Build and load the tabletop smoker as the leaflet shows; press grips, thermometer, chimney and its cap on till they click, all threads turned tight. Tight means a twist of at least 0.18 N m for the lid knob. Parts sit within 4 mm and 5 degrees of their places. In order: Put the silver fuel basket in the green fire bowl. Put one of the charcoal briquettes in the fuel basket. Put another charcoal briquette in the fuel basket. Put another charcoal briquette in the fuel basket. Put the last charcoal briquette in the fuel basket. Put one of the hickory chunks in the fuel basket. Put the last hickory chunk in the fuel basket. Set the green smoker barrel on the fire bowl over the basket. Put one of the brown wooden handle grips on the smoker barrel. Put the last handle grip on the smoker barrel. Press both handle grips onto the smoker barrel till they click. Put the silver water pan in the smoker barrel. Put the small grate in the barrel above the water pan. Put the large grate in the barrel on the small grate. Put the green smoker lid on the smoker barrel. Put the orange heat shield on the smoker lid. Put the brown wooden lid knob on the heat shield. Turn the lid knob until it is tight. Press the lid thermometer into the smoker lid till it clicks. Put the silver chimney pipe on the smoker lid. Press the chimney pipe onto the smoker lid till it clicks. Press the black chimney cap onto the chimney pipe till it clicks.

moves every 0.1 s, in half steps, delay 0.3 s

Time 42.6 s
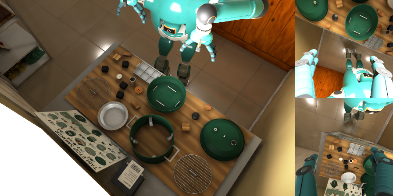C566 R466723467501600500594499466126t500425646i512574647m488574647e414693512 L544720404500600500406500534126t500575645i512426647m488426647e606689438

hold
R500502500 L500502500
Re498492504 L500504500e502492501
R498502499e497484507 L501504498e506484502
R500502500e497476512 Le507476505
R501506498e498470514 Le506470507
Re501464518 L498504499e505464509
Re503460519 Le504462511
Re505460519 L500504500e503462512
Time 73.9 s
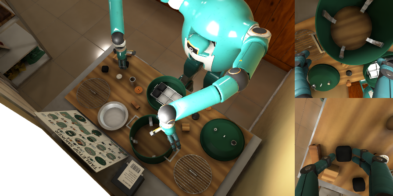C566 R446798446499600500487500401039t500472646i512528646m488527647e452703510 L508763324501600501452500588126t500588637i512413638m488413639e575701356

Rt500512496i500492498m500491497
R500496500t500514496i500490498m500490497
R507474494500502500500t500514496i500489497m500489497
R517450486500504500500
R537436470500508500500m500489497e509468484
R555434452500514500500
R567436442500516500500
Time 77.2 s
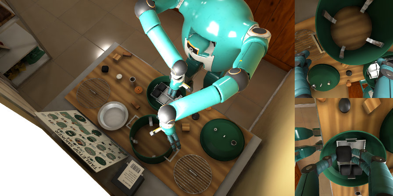C566 R522776382500600500437500423036t500473645i512526646m488526646e487690441 L508763324501600501452500588126t500588637i512413638m488413639e575701356

R499530502t500510497i500492498m500492498
R500520500t500503499i500497499m500497499
R500508500t500499500i500501500m500501500
Rt500498500i500502500m500502500
Rt500497500i500504500m500504500
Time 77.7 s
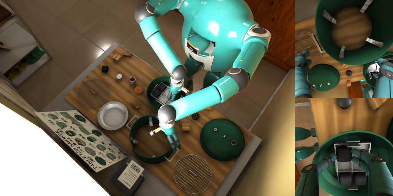C566 R521785382500600500437500423036t500473645i512527646m488526647e486695439 L508763324501600501452500588126t500588637i512413638m488413639e575701356

Rt500497500i500504500m500504500
Ri500503500
R500496500t500498500i500501500
R500474500
R492450503500502500500t500497500i500502500m500502500e500470515
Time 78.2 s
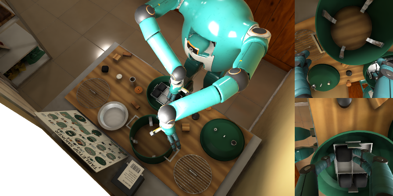C566 R521786382500600500437500422044t500469645i512531646m488530647e486696439 L508763324501600501452500588126t500588637i512413638m488413639e575701356

R466452518500508500500t500498500e484464532
R436468533500516500500
R414480543500522500500
R403486548502524501500
R402490549502524501500e449488567
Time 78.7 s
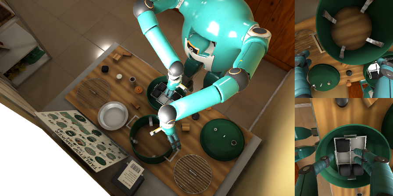C566 R517778385500600500434500425049t500466645i512532646m488532646e485691443 L508763324501600501452500588126t500588637i512413638m488413639e575701356

R402490549499524502500e455488568
R402492551499524502500e459490570
R400494551502524501500e462498568
R400496551502524501500e467500566
R400498551499524502500
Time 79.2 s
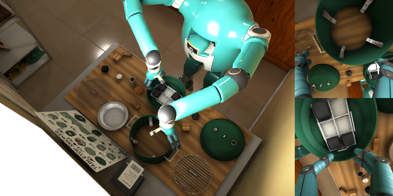C566 R491774398499600500419499442049t500466645i512533646m488533646e470687460 L508763324501600501452500588126t500588637i512413638m488413639e575701356

R402502551502524501500
R402504551502524501500
R402508549499524502500
R402516551499524502500e483514545
R402522549502524501500
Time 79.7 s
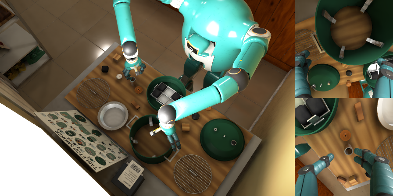C566 R464774412500600501408500462049t500466645i512533646m488533646e461688479 L508763324501600501452500588126t500588637i512413638m488413639e575701356

R405526548500524500500
R405534548499524502500
R408540547499524502500e485530520
R414542543502524501500e489528510
R422540540499522502500e489528506
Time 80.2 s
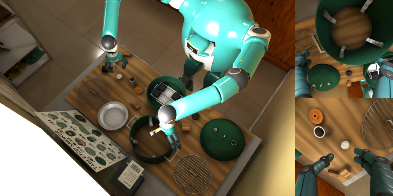C566 R437779426500600500401500484049t500466645i512533646m488533646e455693491 L508763324501600501452500588126t500588637i512413638m488413639e575701356

R438534532499516502500
R455524524499512502500
R476512511
hold
hold
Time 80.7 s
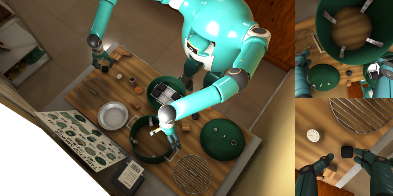C566 R417790436499600501400499503049t500466645i512533646m488533646e452701495 L508763324501600501452500588126t500588637i512413638m488413639e575701356

hold
R502516501501500498500
R503530503
R503534503
R502528501t500504500i500496500m500496500
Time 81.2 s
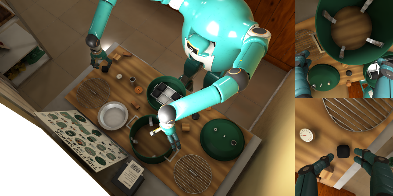C566 R415791437499600500400499504049t500466645i512533646m488533646e451702495 L508763324501600501452500588126t500588637i512413638m488413639e575701356

R501518498t500505500m500495500
R500508500i500496500
Rt500505500i500496500m500495500
Rt500505500i500496500m500495500
Ri500496500m500495500
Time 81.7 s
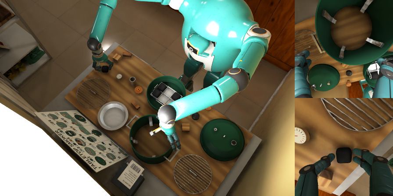C566 R415798438499600501400499504043t500470645i512530646m488529647e451706494 L508763324501600501452500588126t500588637i512413638m488413639e575701356

Rt500502500i500499500m500499500
Rt500507498i500496499m500495499
Rt500512496i500492498m500491497
R503496499t500514496i500490498m500489497
R507476494i500490498m500489497
R516452487500504500500
R540442474500510500500e512460497
R563442460500512500500e516454487
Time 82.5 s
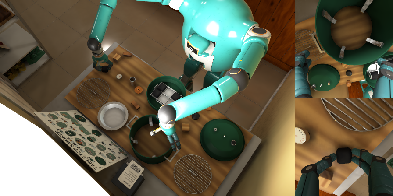C566 R416798438499600501400499504036t500473645i512527646m488527647e451706494 L508763324501600501452500588126t500588637i512413638m488413639e575701356

R573444451500514500500e517458481
R577444448500516500500e518460477
R579450447501518498500e519464471
R582456446501518498500e521466466
R585464445500516500500e523468462
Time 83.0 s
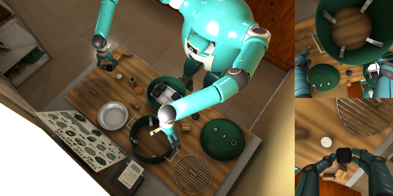C566 R428783430499600500401499513036t500474645i512527646m488527647e454696493 L508763324501600501452500588126t500588637i512413638m488413639e575701356

R588468442500516500500e526470455
R588482442501516498500e525480448
R587488439499516497500e531478444
R591496441501516498500e533484438
R591498441500516500500e534490436
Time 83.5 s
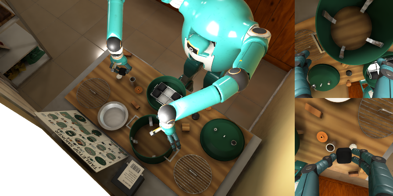C566 R450772415499600501404499529036t500474645i512527646m488527647e460687483 L508763324501600501452500588126t500588637i512413638m488413639e575701356

R591502441500516500500e538492436
R591504441500516500500e543496431
R590502438498516499500e546498435
R589508440498518499500e548504434
R588506442500516500500e556502435
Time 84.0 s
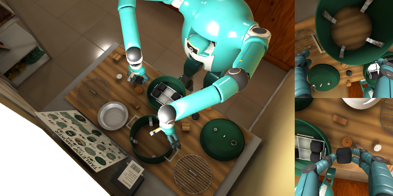C566 R475771399500600501410499543036t500474645i512527646m488527647e469683466 L508763324501600501452500588126t500588637i512413638m488413639e575701356

R590508443501516498500
R585510443500516500500
R579508449498514499500
R563508460498510499500
R546506470500508500500
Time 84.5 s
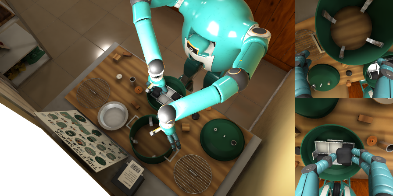C566 R499772382500600501417500556036t500474645i512527646m488527647e484684448 L508763324501600501452500588126t500588637i512413638m488413639e575701356

R524502484
R507500494
R500500500498500499500e504494502
hold
hold
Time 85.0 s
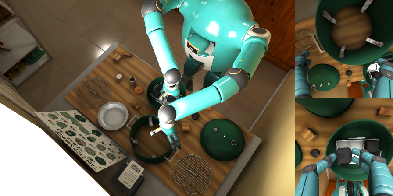C566 R514774373500600501423499564036t500474645i512527646m488527647e494688438 L508763324501600501452500588126t500588637i512413638m488413639e575701356

R494516498
R492530494501500503500
R495538496
R498536499
R500534500
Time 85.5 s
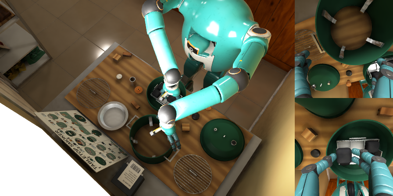C566 R514775372500600500423500564036t500474645i512527646m488527647e495688438 L508763324501600501452500588126t500588637i512413638m488413639e575701356

R502530501t500510497i500492498m500492498
R502520501t500503499i500497499m500497499
R500508500t500499500i500501500m500501500
Rt500498500i500502500m500502500
Rt500497500i500504500m500503500
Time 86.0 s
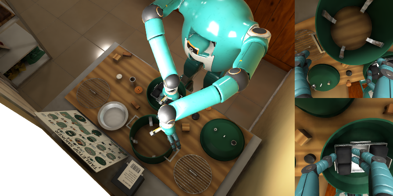C566 R513785372499600501423499564036t500474645i512527646m488527647e495693435 L508763324501600501452500588126t500588637i512413638m488413639e575701356

Rt500497500m500504500
Rm500503500
R500496500t500498500
R500474500
R494452504t500498500i500501500m500501500e499468517
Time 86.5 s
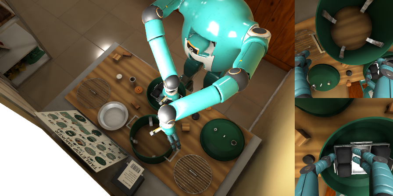C566 R513786372499600501423499564043t500470645i512530646m488530647e495694434 L508763324501600501452500588126t500588637i512413638m488413639e575701356

R474452526t500498500e481460533
R452468551e459460550
R436478568500498500500e446460564
R427488578e441468571
R424486580500498500500e443470578
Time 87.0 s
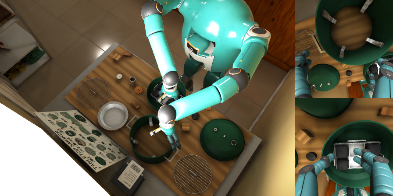C566 R511778374499600501423499564047t500467645i512532646m488532647e493688438 L508763324501600501452500588126t500588637i512413638m488413639e575701356

R426490581500498500500e448474580
R426496581e450482581
R424494580500498500500e455488579
R424498580500496500500e458492582
R425498579e458500587
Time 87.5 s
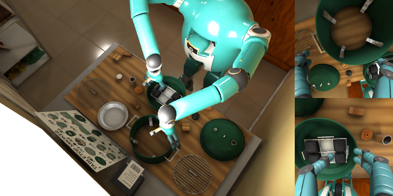C566 R492774395499600500422500562048t500467645i512532646m488532647e478680457 L508763324501600501452500588126t500588637i512413638m488413639e575701356

R427500579502498501500e452518592
R426502581502498501500e448536595
R424512580e454542598
R425516579500498500500e463544595
R426518577500496500500e474542591
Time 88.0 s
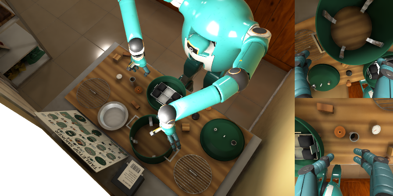C566 R472773416499600499420500560048t500467645i512532646m488532647e465679481 L508762324501600501452500588126t500588637i512413638m488413639e575701356

R429530578e483538575
R429536574500498500500e488540573
R432540573e492540569
R434544572500498500500
R440540563
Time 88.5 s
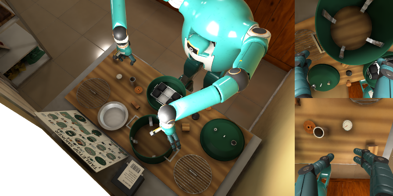C566 R452779438500600500419500559048t500467645i512532646m488532647e456691506 L508763324501600501452500588126t500588637i512413638m488413639e575701356

R452534551501498503500
R467524536499498502500
R481512518
R493504506
hold
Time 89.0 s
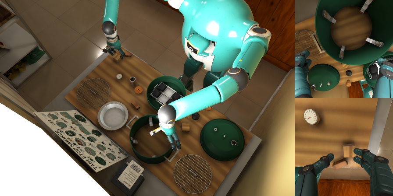C566 R435789456500600500418500557048t500467645i512532646m488532647e455699520 L508763324501600501452500588126t500588637i512413638m488413639e575701356

hold
R504516502503500499500
R506530502504500500500
R504534502e491518490
R503530499t500504500i500496500m500496500
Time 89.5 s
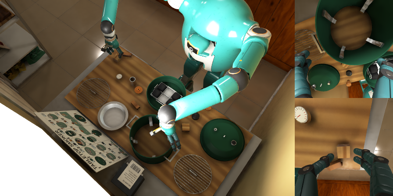C566 R433791458500600499418500557048t500467645i512532646m488532647e455700522 L508763324501600501452500588126t500588637i512413638m488413639e575701356

R500520500t500505500i500495500m500495500
R500506500m500495500
Rt500505500i500495500m500495500
Rt500505500i500495500m500495500
Rt500499500m500495500
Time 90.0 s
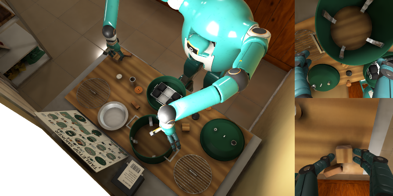C566 R433798459500600501418499557043t500469645i512530646m488530647e453703520 L508763324501600501452500588126t500588637i512413638m488413639e575701356

Rt500503499i500498499m500498499
Rt500508497i500495498m500495498
Rt500514496i500492498m500492498
R501496498t500514496m500491498
R505476493500498500500i500491498
R514452487500492500500t500512497i500490498m500490498
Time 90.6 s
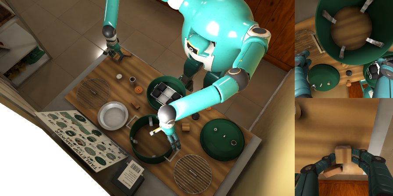C566 R433798459500600501418499557036t500472645i512526646m488525646e453703520 L508763324501600501452500588126t500588637i512413638m488413639e575701356

R534440471500478500500m500490497
R552440455500466500500
R563440444500462500500
R567442440500460500500e502470460
R570448439501458498500e504466451
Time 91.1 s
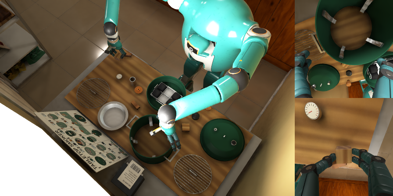C566 R439788454500600501412499547035t500473645i512526646m488525646e454701520 L508763324501600501452500588126t500588637i512413638m488413639e575701356

R573454438501458498500
R576464435500458500500
R578476431498458499500
R578486429498458499500
R578492429500458500500e510486415
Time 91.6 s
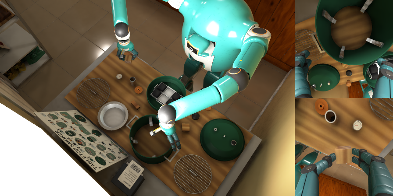C566 R457774438499600501401499510035t500473645i512526646m488525646e455694509 L508763324501600501452500588126t500588637i512413638m488413639e575701356

R580498430501458498500e516486411
R582500431499460497500
R580502430498460499500
R579508432500460500500
R580508430500460500500e534506410
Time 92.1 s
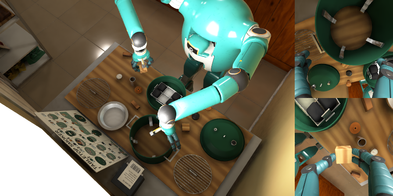C566 R479771418499600500404499471035t500473645i512526646m488525646e458690488 L508763324501600501452500588126t500588637i512413638m488413639e575701356

R580508430498460499500e540508413
R577510433498460499500e541512420
R569512441500464500500e541518426
R556508450498472499500e535514443
R541506465498480499500
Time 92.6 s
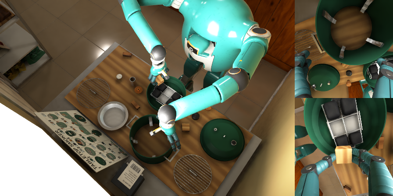C566 R501773399499600500422499437035t500473645i512525646m488525646e466691463 L508763324501600501452500588126t500588637i512413638m488413639e575701356

R521502481498488499500
hold
hold
hold
hold
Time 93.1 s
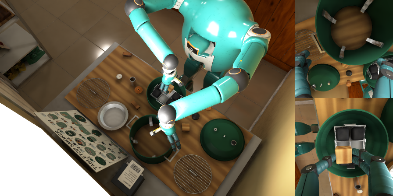C566 R512775389499600499436499423035t500473645i512525646m488525646e474694450 L508763324501600501452500588126t500588637i512413638m488413639e575701356

R499518502497500497500
R498534504495500496500
R498538504497500497500
R498534499
R501534498
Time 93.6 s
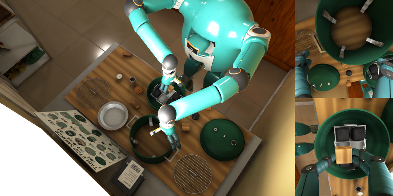C566 R512777390501600498436499423035t500473645i512525646m488525646e474695450 L508763324501600501452500588126t500588637i512413638m488413639e575701356

R502532501t500509497i500493498m500493498
R502522501t500503499i500497499m500498499
Rt500499500i500501500m500501500
Rt500498500i500502500m500502500
Rt500497500i500504500m500503500
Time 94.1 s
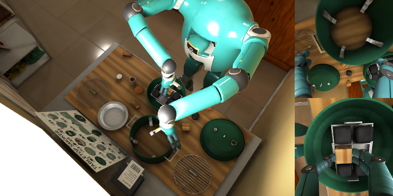C566 R512786390501600497436499423035t500473645i512526646m488525646e472701449 L508763324501600501452500588126t500588637i512413638m488413639e575701356

Rt500497500m500503500
hold
R499496502i500502500m500502500 L503500503t500497502i500503502m500504503
R499474502m500502500 L520500515500506500500t500490507i500511507m500512507
R505452504e505468513 L539500530500514500500t500490507i500511507m500512507
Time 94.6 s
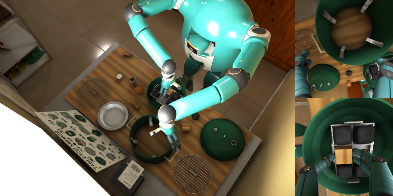C566 R512787390501600497436499423043t500469645i512529646m488529646e472701448 L508763324501600501452500588126t500588637i512413638m488413639e575701356

R526446520e512458512 L559498545500522500500t500490507i500511507m500512506
R550454537502500501500 L570502554502526501500t500489504i500511504m500511503
R569472552504500502500 L569528552502528501500t500490502i500511502m500510501
R579486558503500503500 L555550543502528501500t500491500i500512500m500512500
R582500562e533474484 L540574533503528499500i500511500m500511500
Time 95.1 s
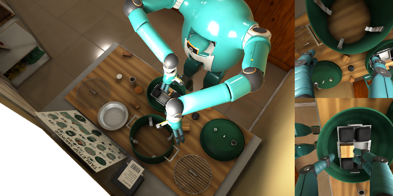C566 R516777393501600497436499423045t500469645i512531646m488531646e473695451 L518763332501600500463500593126t500578645i512424645m488426646e586695353

R578510557504500502500e537476479 L529586523500528500500t500495500i500511500m500512500
R563516547 L523584518500526500500t500492500i500512500m500512500
R546516535 L520572515502522501500t500491500i500512500m500512500
R524512519 L514558513500516500500t500491500i500511500m500512500e501518494
L511542509500512500500t500492500i500512500m500512500
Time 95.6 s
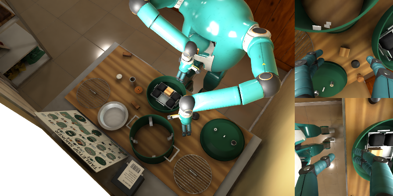C566 R536776408499600499436499423045t500469645i512531646m488531646e481688448 L530780341501600500488500599106t500566646i512442647m488444647e600697348

R500500500 L504520506t500492500i500512500m500512500
L502508501t500491500i500512500m500512500
Lt500490500i500505500m500505500
Lt500490500i500505500m500505500
Lt500490500i500504500
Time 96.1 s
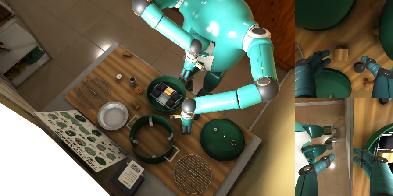C566 R541778412499600500436499423045t500469645i512531646m488531646e484687445 L533791344501600501500499600075t500552646i512459647m488461647e601702346

Lt500491500
Lt500499500m500503500
Lt500494499i500507499m500506499
Li500501500m500500499
L503508499500502500500t500493499i500504499m500503499
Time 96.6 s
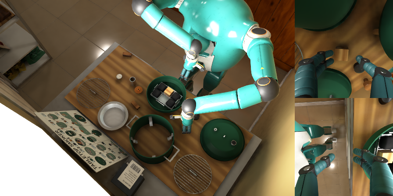C566 R541778412499600500436499423045t500469645i512531646m488531646e484687445 L533791343501600501499499600054t500538646i512466647m488467647e601702346

L506520496498504499500t500498500i500498500m500497500
L506528496i500498500
L503528499t500499501i500501501m500500501
L500520500t500495500i500504500m500504500
hold
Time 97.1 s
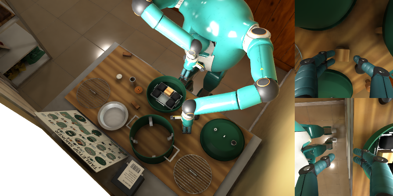C566 R541778412499600500436499423045t500469645i512531646m488531646e484687445 L534794343501600500501500600046t500533645i512470646m488470646e601703346

L500502500t500495500i500505500m500505500
Lt500495500i500505500m500504500
Lt500495500i500505500m500504500
Lt500497499i500502499m500502499
Lt500492498i500505499m500505499
Lt500488496i500509497m500509498
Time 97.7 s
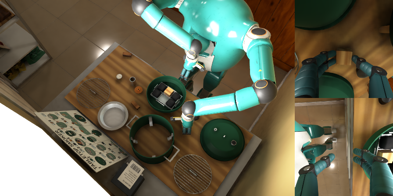C566 R541778412499600500436499423045t500469645i512531646m488531646e484687445 L534798343501600500501500600037t500528646i512474647m488473647e600705345

Lt500487496i500510497m500510498
L499482502500502500500t500487496i500511497m500511498
L496458505503504499500
L486436513503512497500
L476426526507522494500
L466420538509528493500e473468517
L465418541511530494500e465470520
L456430551511534494500e456480520
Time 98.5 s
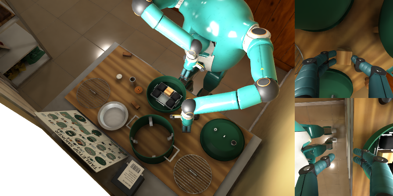C566 R541778411499600500436499423045t500469645i512531646m488531646e484687445 L533790344502600501505499600035t500526645i512474646m488474647e601702346

L447446562513534495500e442490523
L441476571514534493500e429506524
L435490574513532495500e425512528
L440508574512530497500e426522529
L444516569512528498500e431528529
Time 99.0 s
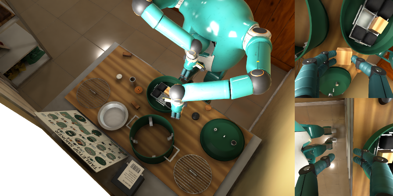C566 R541778412499600500436499423045t500469645i512531646m488531646e484687445 L522771357509599510534487593035t500526645i512474646m488474647e590696351

L453514558512524498500e442526527
L463516545510518498500e455522524
L478508525506510501500
L492504509
hold
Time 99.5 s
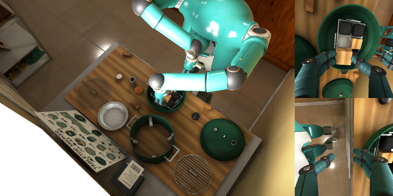C566 R541778412499600500436499423045t500469645i512531646m488531646e484687445 L507772376516597518557476579035t500526645i512474646m488474647e571701359

hold
L502516501499498502500
L506532502
L506538502
L502536501
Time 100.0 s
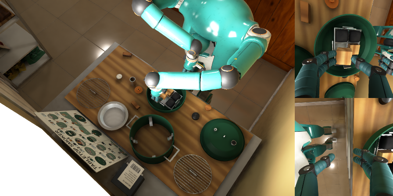C566 R541778411499600500436499423045t500469645i512531646m488531646e484687445 L504773380517596520561474575035t500526645i512474646m488474647e568703361

L500536500
L500532500t500490498i500508499m500508498
L500520500t500497499i500503499m500503499
Lt500501500i500499500m500499500
L500502500t500502500i500498500m500498500
